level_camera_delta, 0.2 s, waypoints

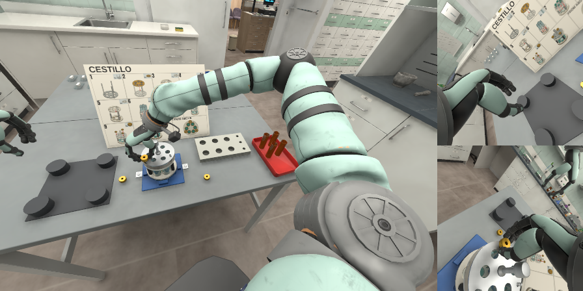R -189 376 297, 0 100 0, -96 0 -28, 17, tips 13 25 104, 20 54 105, 6 53 105. L -417 289 241, 0 100 0, 30 0 -96, 28, tips 13 -19 105, 20 -59 106, 5 -60 106. Base. Camera 491, 7 72 69, 100 -10 0

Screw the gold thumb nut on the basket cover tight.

R500500500500528500484t501509498i500496499m499495499 L500500500t500500500i500500500m500500500
